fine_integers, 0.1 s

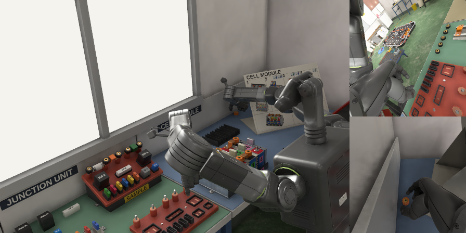R 747 -474 896, 55 -21 -81, -35 -94 0, 22, tips 15 21 124, 15 73 126, 6 43 75, -10 40 66, -21 39 60. L 328 331 1005, 0 0 -100, 83 -56 0, 20, tips 15 -22 124, 15 -71 126, 7 -43 74, -10 -40 66, -22 -39 59. Base. Camera -412 1020 1724, 68 -61 -41, -69 -72 -8
74652,-47370,89594,28397,-5159,9287,2221,1503,2106,12428,1544,7320,12587,616,4333,7463,-1033,4024,6613,-2129,3895,5996,32823,33054,100482,27786,14651,-33,2012,1518,-2232,12445,1532,-7142,12569,657,-4346,7382,-1006,-4043,6636,-2157,-3869,5944,0,0,0

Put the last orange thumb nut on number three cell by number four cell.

74791,-48227,87941,28400,-5157,9298,2218,1515,2142,12428,1537,7286,12587,612,4334,7474,-1040,4025,6617,-2099,3897,6002,32841,33042,100470,27779,14648,-28,2022,1531,-2238,12446,1529,-7182,12576,652,-4344,7388,-1008,-4046,6645,-2105,-3877,5884,-11,5,0
